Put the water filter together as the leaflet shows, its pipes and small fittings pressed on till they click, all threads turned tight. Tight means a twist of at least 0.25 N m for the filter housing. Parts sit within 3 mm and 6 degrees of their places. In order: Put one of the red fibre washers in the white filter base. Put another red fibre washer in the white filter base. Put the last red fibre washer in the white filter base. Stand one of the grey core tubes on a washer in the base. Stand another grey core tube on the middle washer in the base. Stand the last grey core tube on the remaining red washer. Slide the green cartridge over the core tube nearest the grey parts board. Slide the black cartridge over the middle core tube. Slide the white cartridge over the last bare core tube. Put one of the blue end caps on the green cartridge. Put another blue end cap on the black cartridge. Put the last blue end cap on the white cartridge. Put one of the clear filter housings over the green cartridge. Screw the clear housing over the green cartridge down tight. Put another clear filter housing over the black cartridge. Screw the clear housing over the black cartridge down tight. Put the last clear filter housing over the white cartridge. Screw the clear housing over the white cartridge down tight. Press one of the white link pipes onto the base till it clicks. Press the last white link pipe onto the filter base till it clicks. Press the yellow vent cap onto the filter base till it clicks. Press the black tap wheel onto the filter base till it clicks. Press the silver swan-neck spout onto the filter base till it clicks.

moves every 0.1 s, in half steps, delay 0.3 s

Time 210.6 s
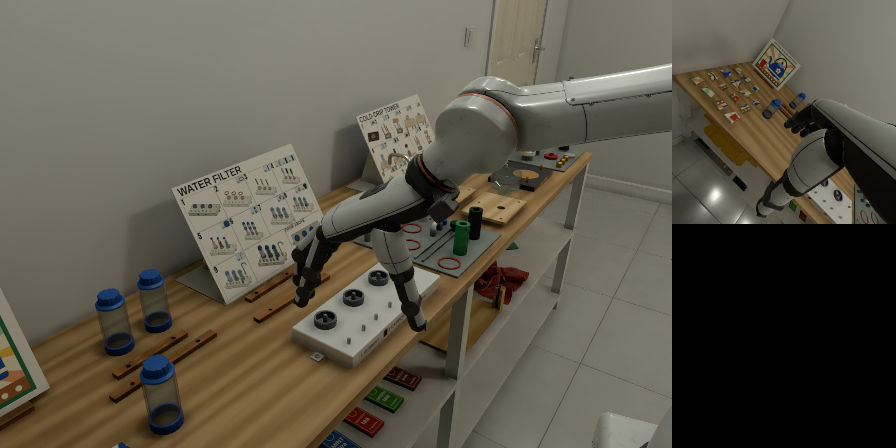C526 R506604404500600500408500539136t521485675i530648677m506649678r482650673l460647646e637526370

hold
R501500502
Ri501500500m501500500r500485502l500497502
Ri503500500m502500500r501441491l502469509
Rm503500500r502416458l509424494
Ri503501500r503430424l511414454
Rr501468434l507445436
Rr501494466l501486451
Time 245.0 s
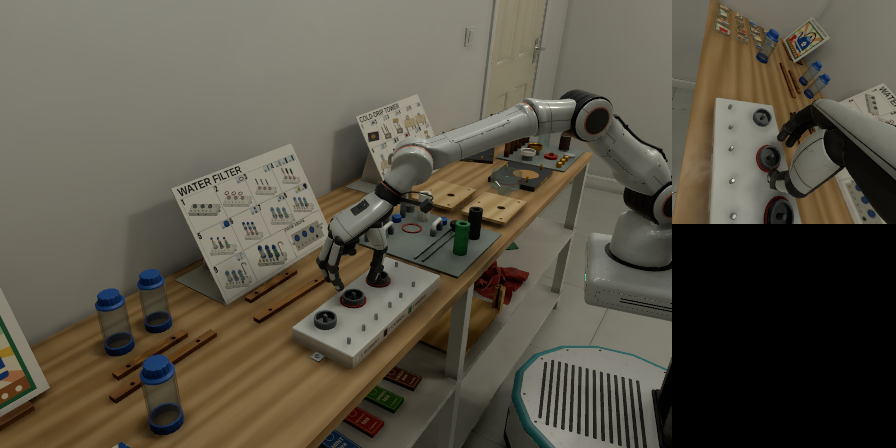C526 R511659514500600500404500471058t521527676i533606678m509606678r486557594l470555585e640577554

R549502599499462498500
R551502605500456497500
R554504610500452497500
R556504611499450496500
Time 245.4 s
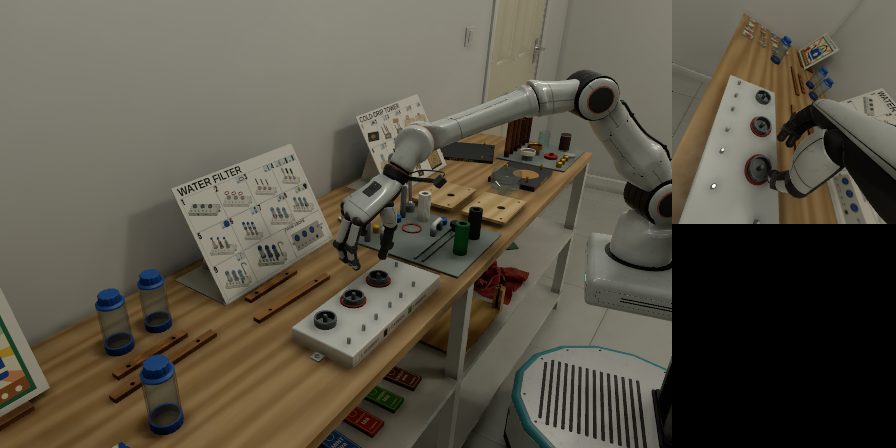C526 R520657534499600500414499449058t521527676i533606678m509606678r486557594l470555585e646569565

R554502610499450496500
R553504611499450496500
R555504614499450496500
R554504612501452494500
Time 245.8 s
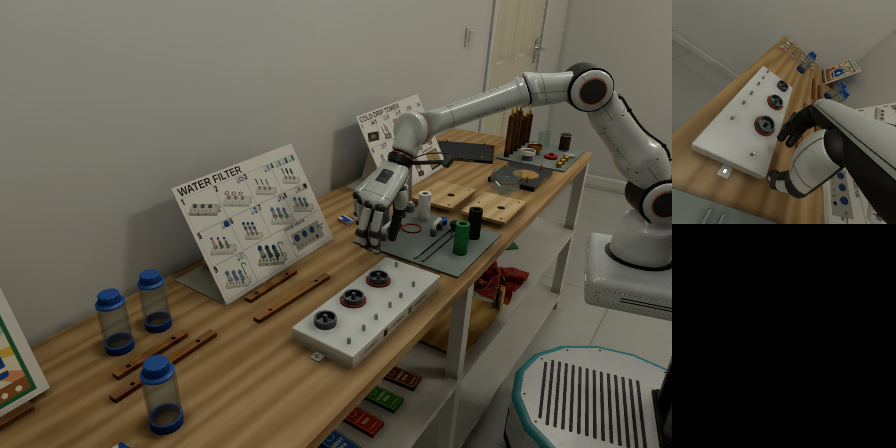C526 R532658560498600500440499420058t521527676i533606678m509606678r486557594l470555585e648568579

R555504614501452494500
R554504610501456494500
R552506606501460494500
R546506596501468494500
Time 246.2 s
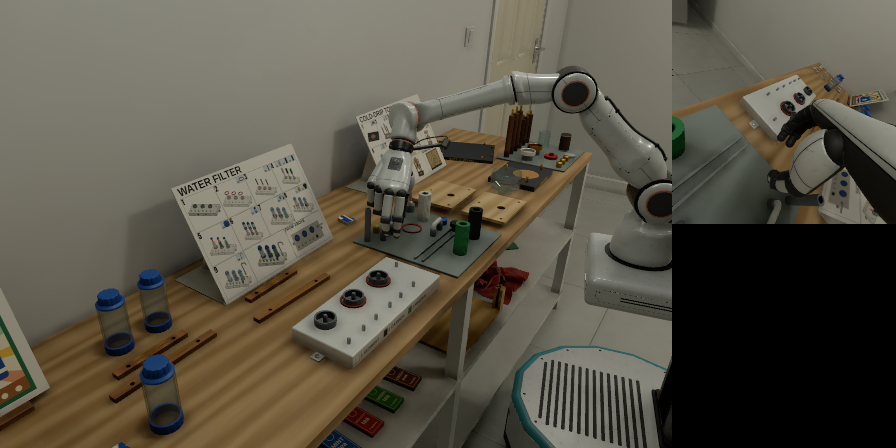C526 R543659584498600500474499403058t521527676i533606678m509606678r486557594l470555585e644574591

R541510582501474494500
R533522563502482496500
R523534543502488496500
R514536522
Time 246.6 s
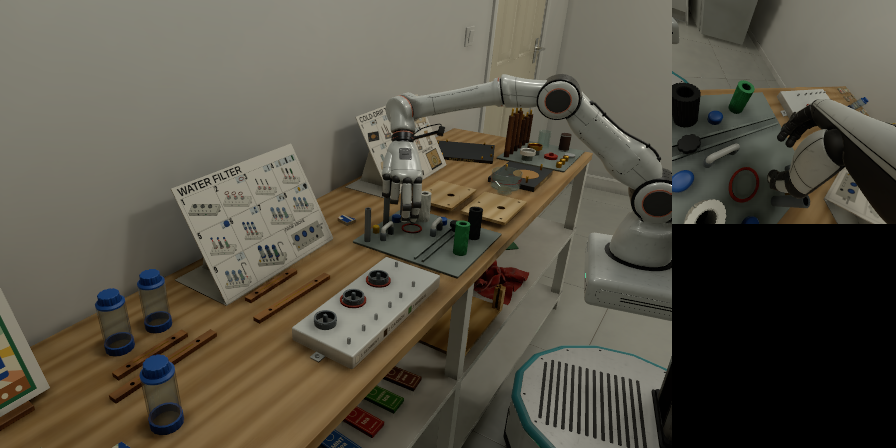C526 R552660603498600499499499400058t521527676i533606678m509606678r486557594l470555585e642579598

R506530508
R504518502
hold
hold
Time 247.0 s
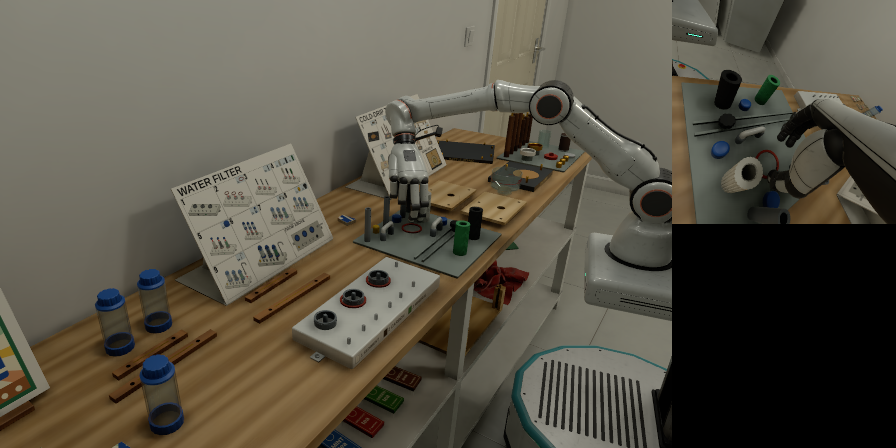C526 R557666614499600499508499400058t521527676i533606678m509606678r486557594l470555585e640583603

hold
hold
R500510497
R501520494
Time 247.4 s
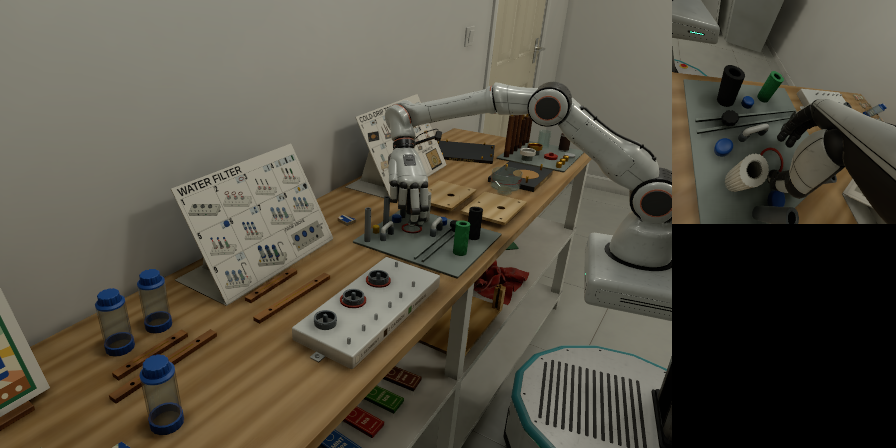C526 R557668614500600500508500400058t521527676i533606678m509606678r486557594l470555585e640584603

R501528494
R500524497
R502520499
R502514499
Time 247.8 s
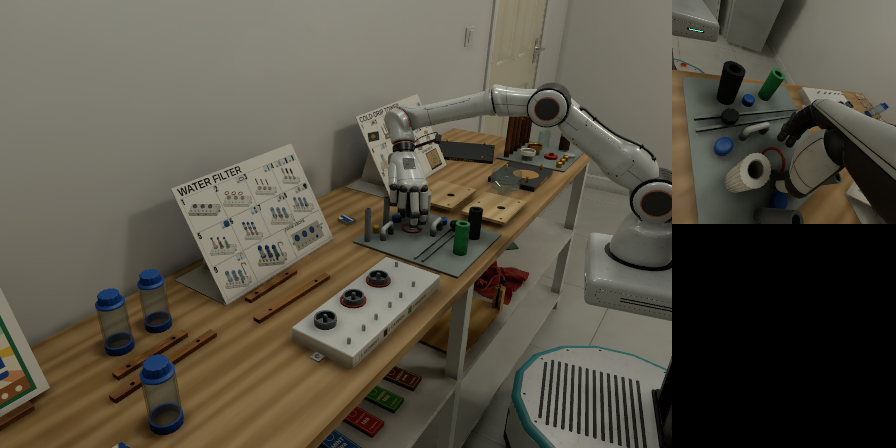C526 R557671613500600500508500400058t521527676i533606678m509606678r486557594l470555585e639585603

hold
hold
hold
Rt500500501
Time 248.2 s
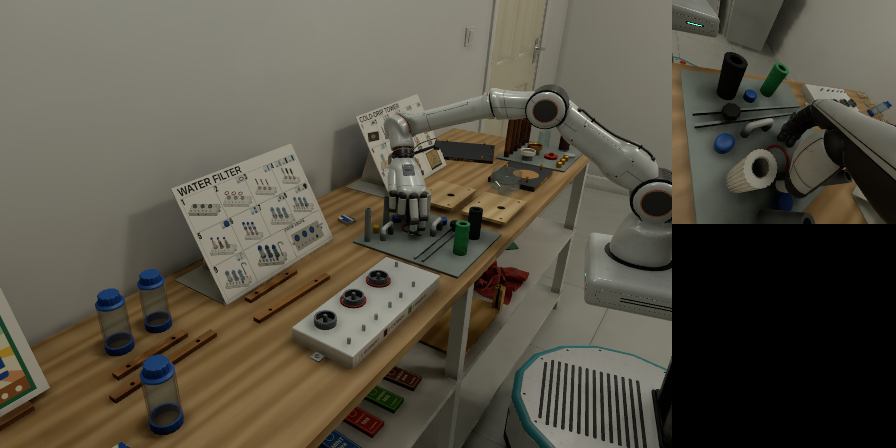C526 R556675613500600500508500400058t521526676i533606678m509606678r486557594l470555585e639586603

hold
Rt500503500i500496500m500496500
Rt500505500i500495500m500495500
Rt500505500m500495500
Rt500505500i500495500m500495500
Rt500505500i500495500m500495500
Rt500505500i500495500m500495500
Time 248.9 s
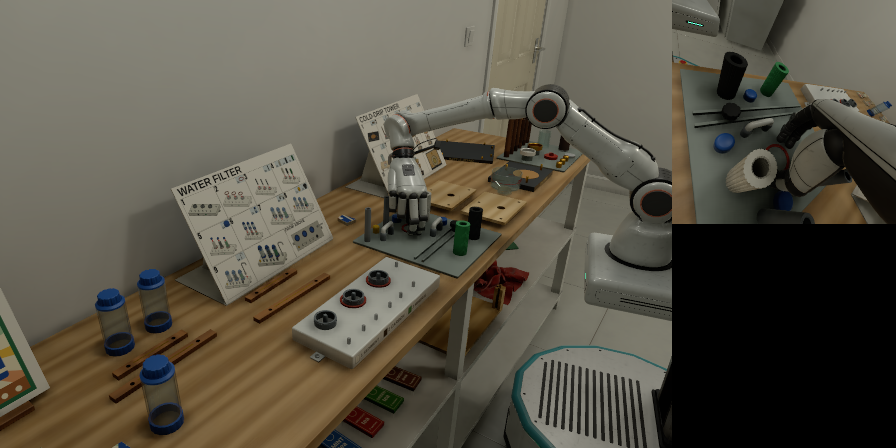C526 R556675613500600500508500400052t521529677i533602678m509602678r486557594l470555585e639586603

Rt500505500i500495500m500501500
Rt500506500i500501500m500501500
Rt500507500
Rt500508499
Rt500508499
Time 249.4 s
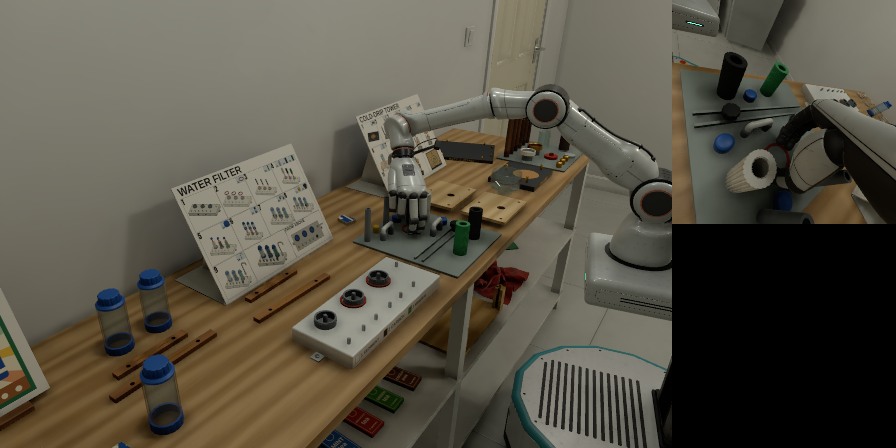C526 R556675613500600500508500400044t521532677i534597678m509598678r486557594l470555585e639586603

Rt500508499
hold
Rt501505500
Rt501503499i500498500m500497499r500500499
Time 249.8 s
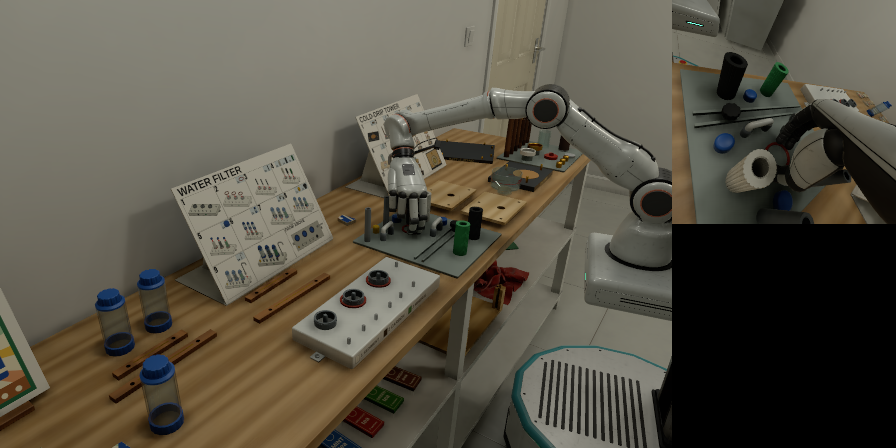C526 R556675613500600500508500400041t521538677i534599678m509600678r486557594l470555585e639586603

Rt501510497i499494499m500493498r500500496l500501497
Rt502516495i499491498m500490497l501500496
Rt502517495r500500496l501501496
Rr500500496l501501496
Rr500500496
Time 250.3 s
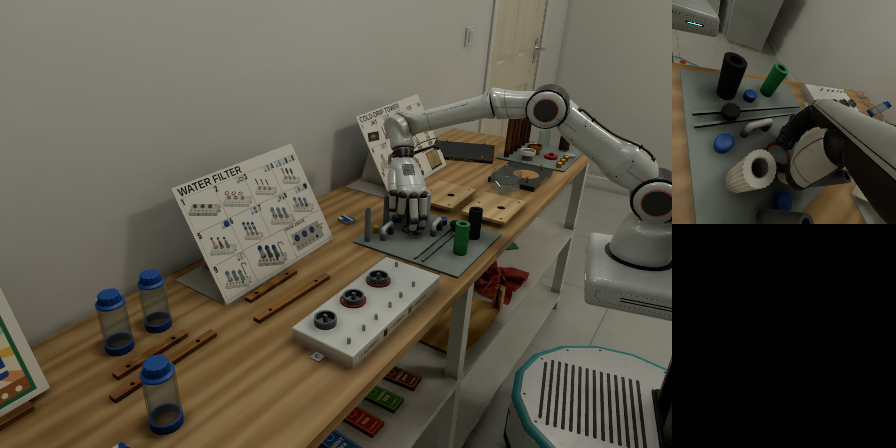C526 R556675613500600500508500400037t521541677i533597678m509600678r486557592l470556583e639586603

Rr500501496l500501497
Rr500501496l500501497
hold
R503498500r499501496l500501497
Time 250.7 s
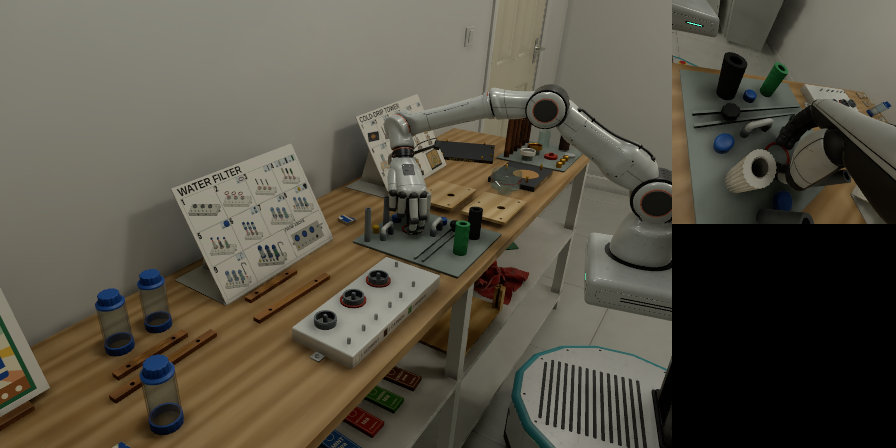C526 R556675613500600500508500400036t521541676i533596678m509600678r486557587l470557578e639586603

R503484500
R503464500r499501497l500501497
R502444499
R502434499r500502498
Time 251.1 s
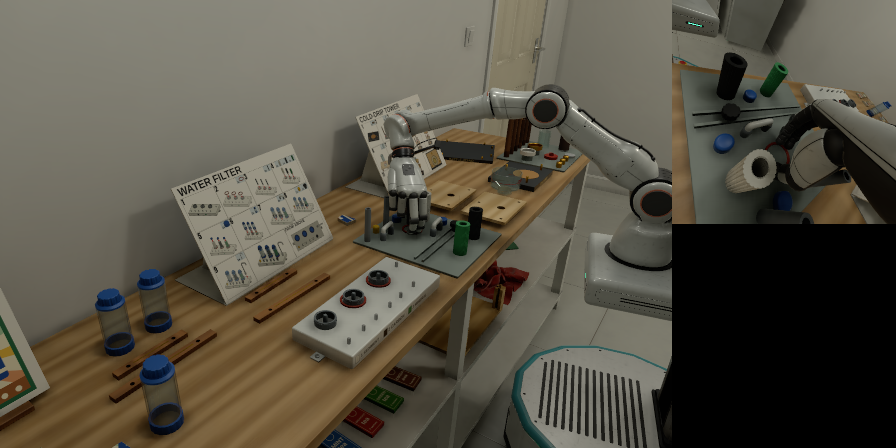C526 R556674613500600500508500400036t521541676i533596678m509600679r486559582l470558574e639586603

R500430500
R501434502
R503444500
R502456499
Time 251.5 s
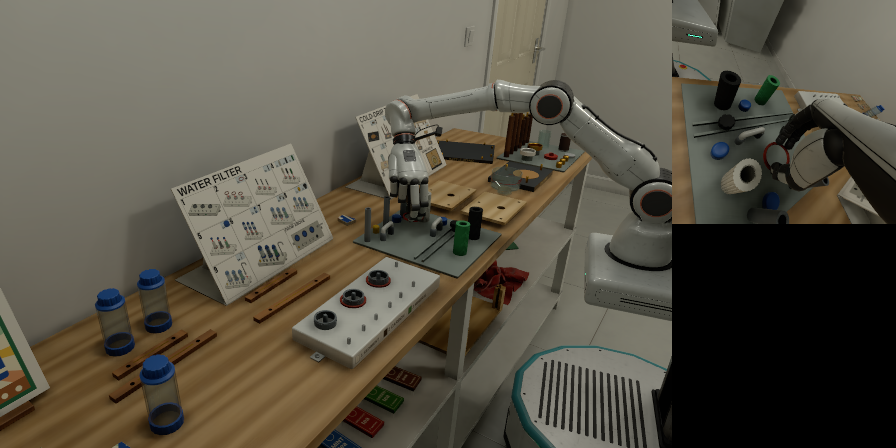C526 R556663613499600500509500400036t521541676i533596678m509600679r486560580l469559572e641583602

R502476499
hold
R503500500
hold
